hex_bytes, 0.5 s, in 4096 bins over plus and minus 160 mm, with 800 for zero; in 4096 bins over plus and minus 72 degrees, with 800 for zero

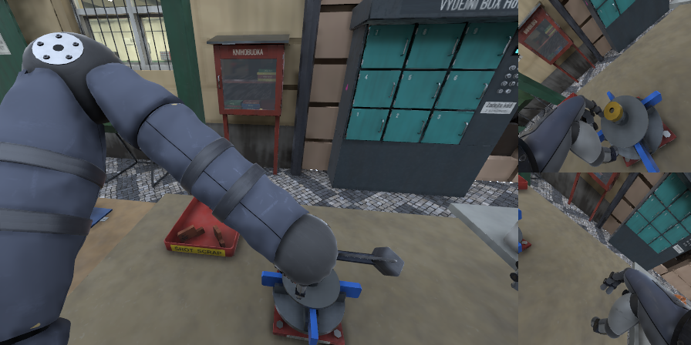R 447 331 173, 0 100 0, 18 0 98, 52, tips 15 13 124, 24 80 126, 7 80 125, -10 40 66, -21 39 59. L 81 375 255, 0 100 0, -17 0 -99, 39, tips 15 -11 124, 14 -87 125, 6 -43 74, -10 -40 66, -22 -39 60. Base. Camera 1342, 0 48 88, 100 0 0

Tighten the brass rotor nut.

8008008008008008007578008008008008008008008008008008008008008008009666EF800800800800D1A8007498018098A87FE800800800800800800800800800800800800
